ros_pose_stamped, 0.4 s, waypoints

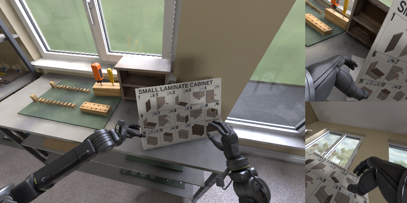R 467 -137 930, 79 54 -28, 32 3 95, 32, tips 13 18 105, 18 62 106, 3 62 105, -11 60 102, -24 62 92. L 468 146 833, 36 -80 -48, -73 -57 39, 66, tips 13 0 104, 20 -79 105, 5 -79 105, -8 -34 56, -18 -33 49. Base. Head 12 42. Camera 134 18 1342, 73 15 -67, 21 -98 0
right_pose: {position: {x: 0.4665, y: -0.1375, z: 0.9304}, orientation: {x: 0.429, y: 0.677, z: 0.550, w: 0.234}}
right_gripper: {position: 0.0317}
right_thumb: {thumb_x: 0.0127, thumb_y: 0.0176, thumb_z: 0.1049}
right_index: {index_x: 0.0176, index_y: 0.0618, index_z: 0.1057}
right_middle: {middle_x: 0.0030, middle_y: 0.0621, middle_z: 0.1053}
right_ring: {ring_x: -0.0106, ring_y: 0.0602, ring_z: 0.1024}
right_little: {little_x: -0.0239, little_y: 0.0622, little_z: 0.0924}
left_pose: {position: {x: 0.4678, y: 0.1457, z: 0.8327}, orientation: {x: 0.811, y: -0.288, z: 0.354, w: 0.366}}
left_gripper: {position: 0.0662}
left_thumb: {thumb_x: 0.0127, thumb_y: -0.0004, thumb_z: 0.1044}
left_index: {index_x: 0.0201, index_y: -0.0793, index_z: 0.1052}
left_middle: {middle_x: 0.0052, middle_y: -0.0791, middle_z: 0.1051}
left_ring: {ring_x: -0.0083, ring_y: -0.0337, ring_z: 0.0555}
left_little: {little_x: -0.0183, little_y: -0.0329, little_z: 0.0495}
base: {forward: 0.0000, left: 0.0000, turn_left: 0.000}
head: {pan: 0.208, tilt: 0.733}

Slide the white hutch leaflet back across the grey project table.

right_pose: {position: {x: 0.4666, y: -0.1373, z: 0.9304}, orientation: {x: 0.429, y: 0.677, z: 0.550, w: 0.234}}
right_gripper: {position: 0.0607}
right_thumb: {thumb_x: 0.0127, thumb_y: 0.0026, thumb_z: 0.1049}
right_index: {index_x: 0.0176, index_y: 0.0758, index_z: 0.1057}
right_middle: {middle_x: 0.0030, middle_y: 0.0761, middle_z: 0.1053}
right_ring: {ring_x: -0.0106, ring_y: 0.0752, ring_z: 0.1024}
right_little: {little_x: -0.0231, little_y: 0.0773, little_z: 0.0910}
left_pose: {position: {x: 0.4632, y: 0.1950, z: 0.8712}, orientation: {x: 0.811, y: -0.289, z: 0.354, w: 0.366}}
left_gripper: {position: 0.0696}
left_thumb: {thumb_x: 0.0128, thumb_y: 0.0015, thumb_z: 0.1042}
left_index: {index_x: 0.0201, index_y: -0.0810, index_z: 0.1050}
left_middle: {middle_x: 0.0056, middle_y: -0.0811, middle_z: 0.1049}
left_little: {little_x: -0.0181, little_y: -0.0329, little_z: 0.0493}
base: {forward: 0.0000, left: -0.0001, turn_left: 0.000}
head: {pan: 0.206, tilt: 0.733}
